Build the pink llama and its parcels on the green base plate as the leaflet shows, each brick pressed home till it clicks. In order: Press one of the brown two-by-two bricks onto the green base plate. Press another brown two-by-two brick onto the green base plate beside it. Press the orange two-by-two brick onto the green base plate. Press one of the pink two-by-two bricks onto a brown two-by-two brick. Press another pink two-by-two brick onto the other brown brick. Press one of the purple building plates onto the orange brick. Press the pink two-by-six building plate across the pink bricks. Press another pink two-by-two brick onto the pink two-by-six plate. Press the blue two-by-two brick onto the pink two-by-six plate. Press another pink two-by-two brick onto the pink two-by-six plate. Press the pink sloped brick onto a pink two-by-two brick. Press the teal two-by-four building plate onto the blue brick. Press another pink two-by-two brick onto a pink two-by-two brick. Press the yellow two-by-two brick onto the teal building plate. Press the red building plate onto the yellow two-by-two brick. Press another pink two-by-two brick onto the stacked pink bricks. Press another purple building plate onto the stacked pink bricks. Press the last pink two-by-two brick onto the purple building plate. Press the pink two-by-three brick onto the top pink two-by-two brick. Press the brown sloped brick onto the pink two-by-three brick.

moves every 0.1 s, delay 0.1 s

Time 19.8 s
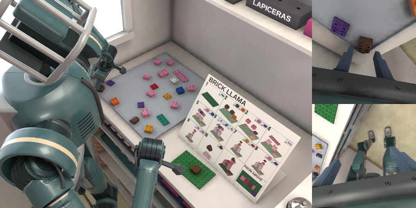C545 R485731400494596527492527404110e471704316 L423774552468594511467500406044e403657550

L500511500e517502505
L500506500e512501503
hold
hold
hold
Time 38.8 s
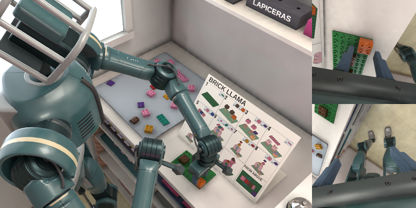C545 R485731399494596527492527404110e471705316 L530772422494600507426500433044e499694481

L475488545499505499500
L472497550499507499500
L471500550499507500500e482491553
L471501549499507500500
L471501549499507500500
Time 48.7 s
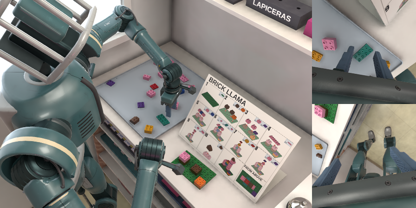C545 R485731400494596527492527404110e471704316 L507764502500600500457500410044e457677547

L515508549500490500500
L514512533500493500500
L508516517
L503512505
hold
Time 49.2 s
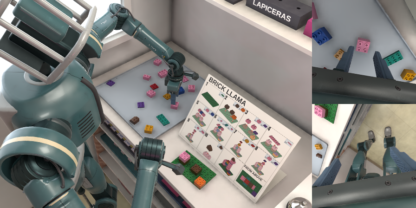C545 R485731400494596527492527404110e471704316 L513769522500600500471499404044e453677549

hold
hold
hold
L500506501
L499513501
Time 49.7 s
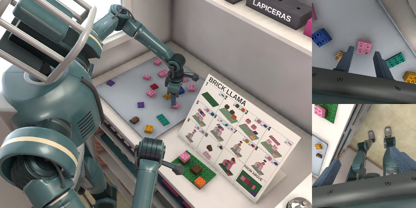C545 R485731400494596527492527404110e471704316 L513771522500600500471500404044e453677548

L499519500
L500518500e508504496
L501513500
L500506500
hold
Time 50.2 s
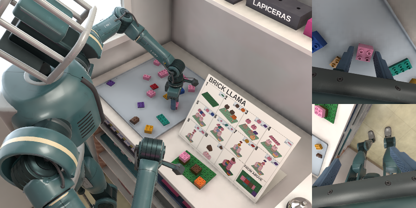C545 R485731400494596527492527404110e471704316 L513778522500600500471500404044e456679547

hold
L501500500
L501500500500500500460
L500500500500500500460
L500500500500500500460
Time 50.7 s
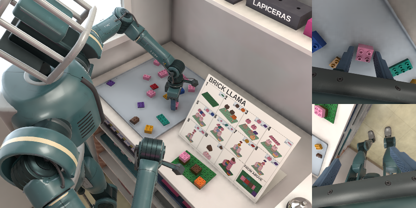C545 R485731400494596527492527404110e471704316 L513779522500600500471500404040e456680547

L500500500500500500465
hold
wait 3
L500493500
L499484498
L497472491500501500500
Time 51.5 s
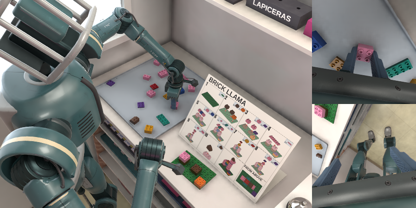C545 R485731400494596527492527404110e471704316 L513777522500600500470500404030e455679547

L493467480500503500500
L489472466500505500500
L486483455500507501500
L488492449500509501500
L492496447500509500500
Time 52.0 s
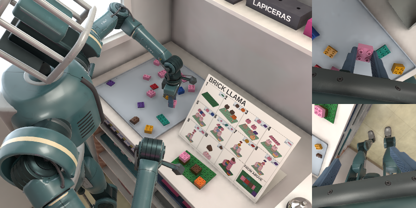C545 R485731400494596527492527404110e471704316 L508764507500600500463500407030e455677548

L498498446500509500500e529509485
L505498445500509500500e536511479
L512497447500510500500e539511474
L516497448499509500500e538511471
L520497450499509500500e538509467
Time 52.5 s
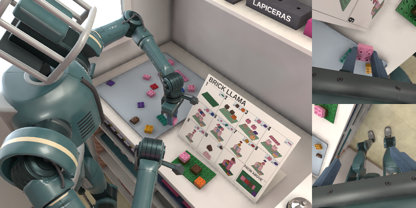C545 R485731400494596527492527404110e471704316 L509763482500600501449501414030e469681540

L522497450499509500500
L522497450500509500500
L522497450500509500500
L522499451500509500500
L522502451500509500500
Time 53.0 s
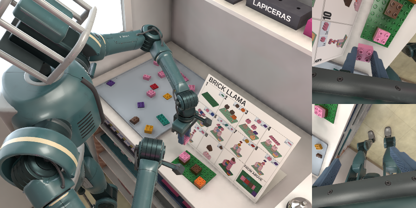C545 R485731400494596527492527404110e471704316 L519762456500600500436500423030e487685521

L520510455500508499500
L518518461500507499500
L511521475
L505518489499502500500
L501511498
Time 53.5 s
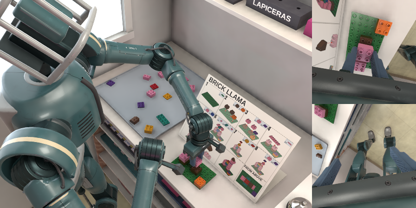C545 R485731399494596527492527404110e471704316 L529767435500600501426500432030e497691499

hold
L500500500
hold
hold
L500503500
L501506500
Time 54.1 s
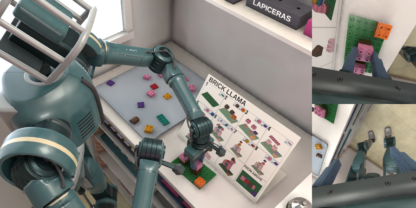C545 R485731400494596527492527404110e471704316 L529770434500600500426499433030e496692498

hold
L500502500
hold
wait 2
L500503500
L500505500
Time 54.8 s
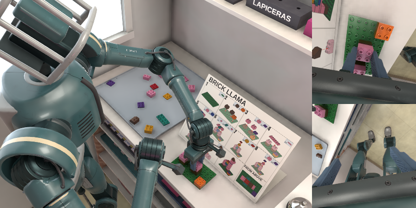C545 R485731400494596527492527404110e471704316 L529772434500600500426499433030e496693498

hold
L500502500
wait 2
L500505501
L499509501
L499511501
L499512502501500500500
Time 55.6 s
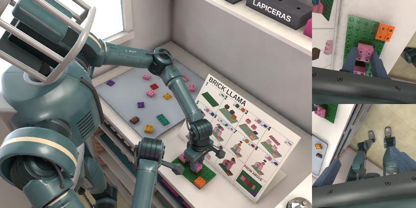C545 R485731400494596527492527404110e471704316 L529774434500600499426500433030e496694497

L499511502
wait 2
L499506502
L499501502501500500514
L499500502
hold
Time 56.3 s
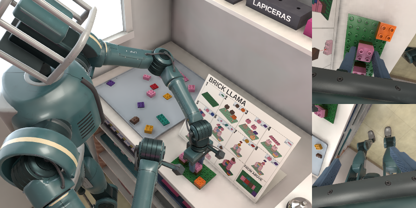C545 R485731399494596527492527404110e471705316 L529774435500600500426500433041e496694498

hold
L500498500
L501491500
L499483502
L493474511499501500500
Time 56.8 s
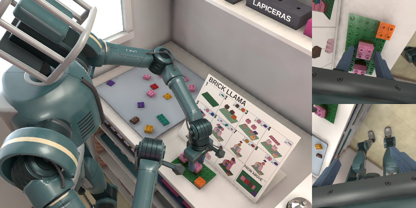C545 R485731400494596527492527404110e471704316 L529771435500600500426500433044e496693498

L485471524500502500500
L478479537500505500500
L472491545500509501500
L469499549500511501500e474488548
L469502551500511500500
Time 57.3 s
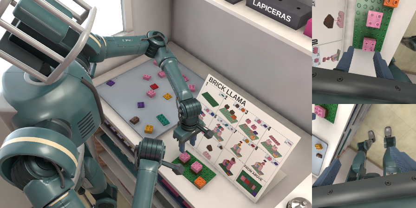C545 R485731400494596527492527404110e471705316 L519762451500600500420500440044e491687515

L469503550500511500500
L468504550501511501500
L469503550501511501500
L469504550501511501500
L470503550500511500500
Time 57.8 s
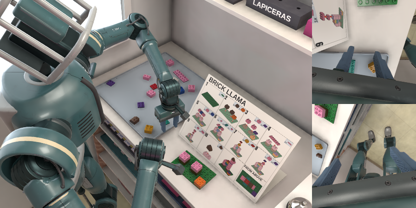C545 R485731400494596527492527404110e471704316 L501763480500600500409500459044e468680541

L469503551500511500500
L469503551500511501500
L469503550501511501500
L469504550501511500500
L469505550500511500500
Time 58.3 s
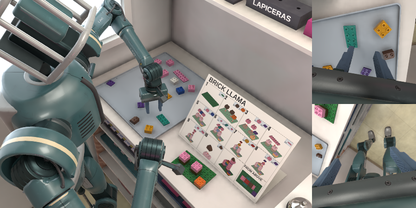C545 R485731400494596527492527404110e471704316 L487764503500600500403500475044e446673551

L470507548500510500500
L472510545500509500500
L480512533
L489513519501503501500
L496509508
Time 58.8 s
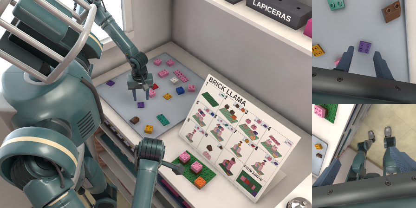C545 R485731400494596527492527404110e471704316 L474770525500600500401500490044e426665554

L499503502500500500500
L500500500
hold
L500502499
L500508499
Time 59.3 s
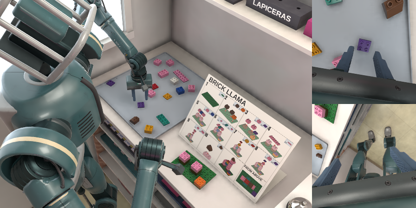C545 R485731400494596527492527404110e471704316 L473771525500600500401500490044e426665554

L500515499
L501520500
L501521500
L500515500
L500507500
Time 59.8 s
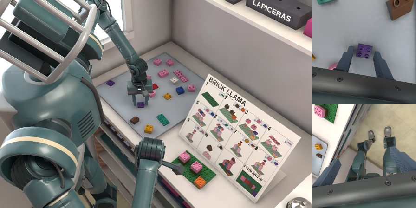C545 R485731400494596527492527404110e471704316 L473780525500600500401500490044e432669554

L500502500
hold
hold
L500500500500499500460
L500500500500499500460
L500500500500500500460
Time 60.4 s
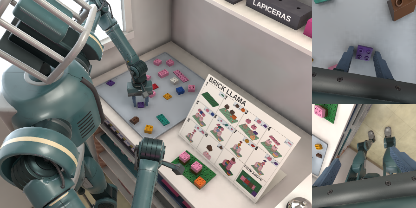C545 R485731400494596527492527404110e471704316 L473780525500600500401500489043e432669554

L500500500500500500466
hold
hold
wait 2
L500492500
L501483498
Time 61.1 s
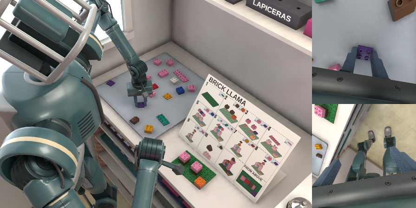C545 R485731400494596527492527404110e471704316 L473780525500600500401500489030e432669554

L506473489500499500500
L512469478500498500500
L520474466500495500500
L525483456500493500500
L527491451500492500500
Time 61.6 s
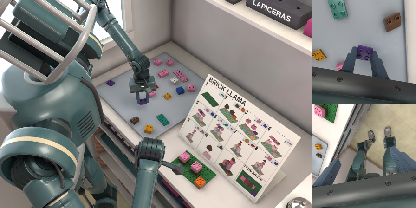C545 R485731400494596527492527404110e471704316 L479767514500600500401500484030e435669554

L527495451500492500500e548517490
L527497451500491500500e552516485
L528498452500491500500e553513481
L527499451499491500500
L527498451499491500500
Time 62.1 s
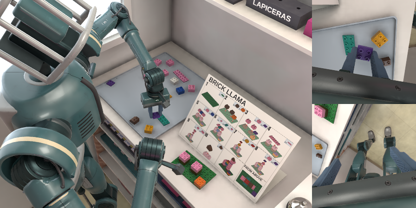C545 R485731400494596527492527404110e471704316 L493765489500600501405500469030e461677545

L527497450500491500500
L526498451500491500500
L527498451500491499500
L527498452499491499500
L527497452499492500500
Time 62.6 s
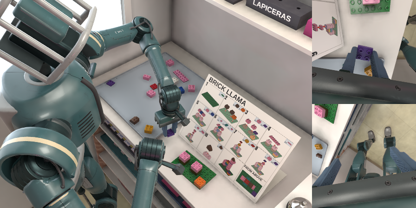C545 R485731400494596527492527404110e471704316 L506764467500600501410500455030e479683532

L526498452500492500500e531506457
L526498452500491500500
L527498452500491499500
L527499451499491499500
L526503452499492499500
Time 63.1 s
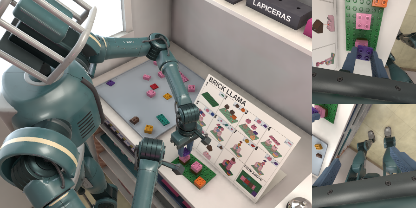C545 R485731400494596527492527404110e471704316 L520763442499600500419500442030e494687509

L524511455500493500500
L522518462500494500500
L514520476
L507519489
L502512498500500499500
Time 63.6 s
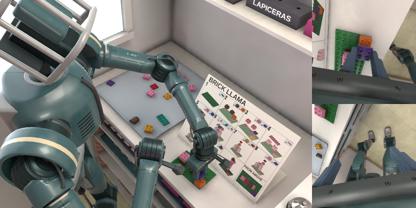C545 R485731399494596527492527404110e471704316 L531770420499600500426500433030e499693484

hold
hold
hold
hold
L501503500
L502506500
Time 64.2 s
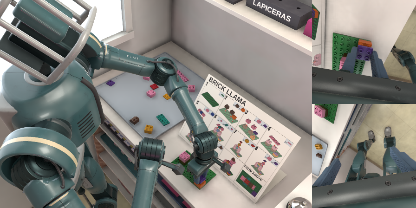C545 R485731400494596527492527404110e471704316 L531772420500600500426500433030e499694484

L501506500
hold
L500500500
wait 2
L500502500
L500504499
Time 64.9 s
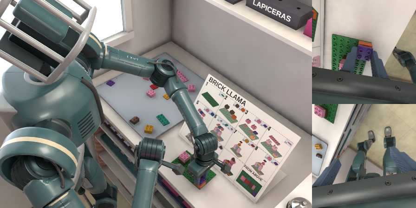C545 R485731400494596527492527404110e471704316 L532774420500600500426500433030e498695483

L499504499
hold
hold
hold
L500504501
L499508501
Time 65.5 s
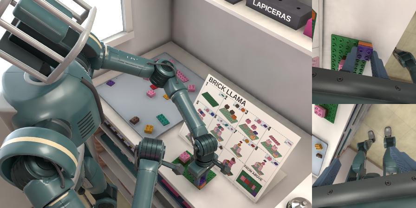C545 R485731400494596527492527404110e471704316 L532775420500600500426500433030e498695483

L499510501
L499511501
L499510502
hold
hold
L499505502
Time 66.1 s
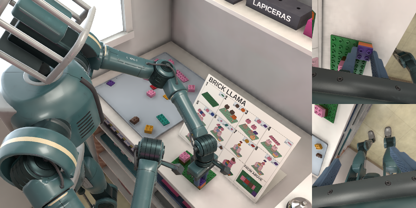C545 R485731400494596527492527404110e471704316 L532775420500600500426500433030e498696482

L499501502500500500513
L499500501
hold
hold
L500498500
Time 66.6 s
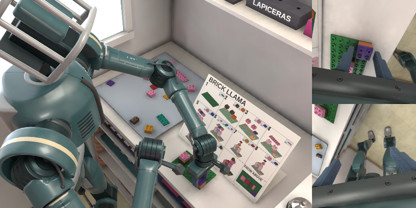C545 R485731400494596527492527404110e471705316 L531775420500600500426500433043e498696483

L500492500
L500483502
L496474512
L491470525
L486478539
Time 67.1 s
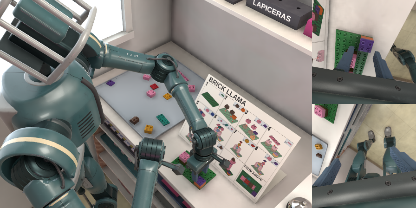C545 R485731399494596527492527404110e471704316 L530768423500600500426500433043e499693487

L482489549500501501500
L480497554500502501500
L480500554500502500500
L479502553500502500500
L479502554501502501500
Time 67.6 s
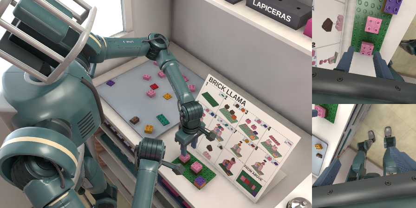C545 R485731400494596527492527404110e471704316 L521763449501600500425500434043e492687512

L480502554501502501500e471487543
L480502554500502500500
L480501554500502500500
L481501555500502501500
L485501556500502501500
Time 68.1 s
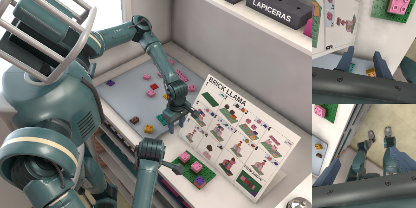C545 R485731400494596527492527404110e471704316 L510764477500600500422500437043e475682535

L488502556501502500500
L492502556501502500500
L497501557500502500500
L504501558500502500500
L508501557500502500500
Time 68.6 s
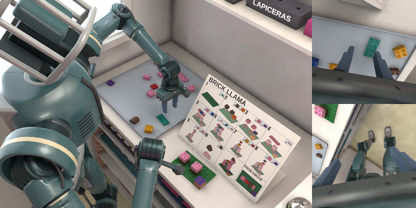C545 R485731400494596527492527404110e471704316 L506764509500600500420500440043e453675549

L511501556500502500500
L513501556500502500500
L514501555501502500500
L515501556501503500500
L515501555e507500498
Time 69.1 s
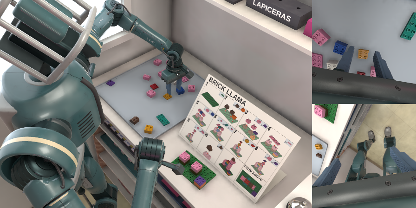C545 R485731400494596527492527404110e471704316 L512765535500600500418500443043e448673551

L515500555500502500500e509500497
L515500554500502500500e513504495
L514502554500502500500e517507492
L513505552501502499500
L512508548501502499500
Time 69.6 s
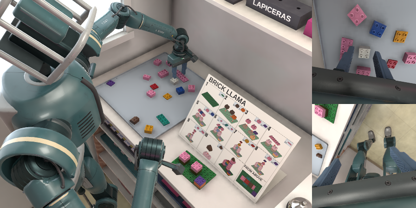C545 R485731400494596527492527404110e471704316 L521766566500600499416499446043e457676547

L509511536
L506513522
L503510510
hold
hold
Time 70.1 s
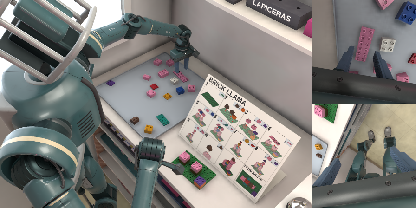C545 R485731400494596527492527404110e471704316 L523771576500600499415500447043e465683541

hold
L499508501
L499517502
L500523501
L501522500
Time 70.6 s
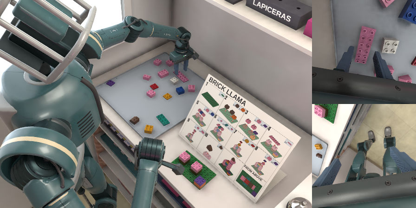C545 R485731400494596527492527404110e471704316 L523775577500600500415500447043e467686540

L500516499
L500508500
hold
L500501500
hold
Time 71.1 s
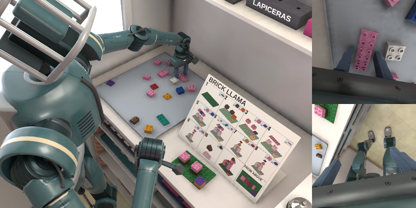C545 R485731400494596527492527404110e471704316 L523781577500600500415500447043e472692534

L500500500500500500460
L500500500500500500460
L500500500500500500460
L500500500
hold
